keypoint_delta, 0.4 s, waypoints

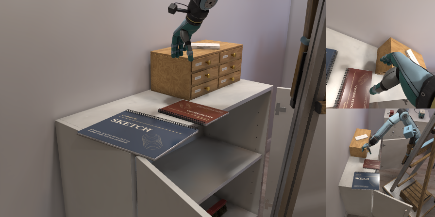R 70 271 1284, 3 100 -6, -48 7 88, 92, tips 15 -7 124, 21 100 125, 4 101 125, -13 101 122, -28 100 105. Camera 1270, 0 35 94, 100 0 0

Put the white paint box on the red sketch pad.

R547461589466505499521498511t500500500i500500500m500500500r500500500l500501500
